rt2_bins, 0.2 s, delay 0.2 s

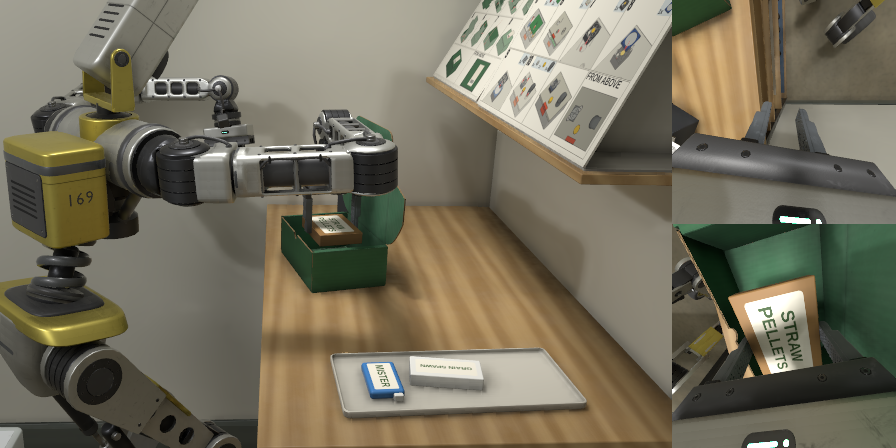R 420 -195 882, 0 0 -100, 89 -46 0, 89. L 447 162 909, -3 -22 -98, -55 82 -16, 35. Base. Camera -614 -1185 1356, 69 65 -31, 69 -72 3

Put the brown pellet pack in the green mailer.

0 129 129 107 128 128 128 70 128 128 128 128 128 128 173 128 128 128
